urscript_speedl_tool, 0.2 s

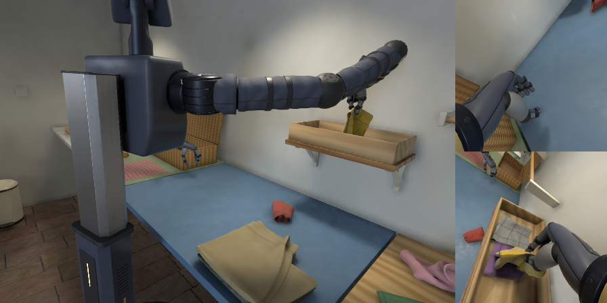R 470 82 937, 5 100 3, -38 -1 93, 0, tips 13 31 124, 18 45 123, 7 45 63, -10 43 56, -22 42 51. L -176 448 1321, 14 99 4, -95 14 -28, 37, tips 15 -21 124, 21 -73 125, 4 -73 125, -13 -73 121, -28 -75 109. Base. Camera 556, 1 27 96, 100 -5 0

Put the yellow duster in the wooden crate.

speedl(in_tool([0.011, 0.040, 0.039, 0.11, 0.00, -0.07]), a=5) # right
rq_move(255) # right
set_thumb([0.000, 0.000, 0.000]) # right
set_index([0.000, 0.000, 0.000]) # right
set_middle([0.000, 0.000, 0.000]) # right
set_ring([0.000, 0.000, 0.000]) # right
set_little([0.000, 0.000, 0.000]) # right
speedl(in_tool([0.000, 0.000, 0.000, 0.00, 0.00, 0.00]), a=5) # left
rq_move(156) # left
set_thumb([0.000, 0.000, 0.000]) # left
set_index([0.000, 0.000, 0.000]) # left
set_middle([0.000, 0.000, 0.000]) # left
set_ring([0.000, 0.000, 0.000]) # left
set_little([0.000, 0.000, 0.000]) # left
set_base([0.000, 0.000, 0.00])
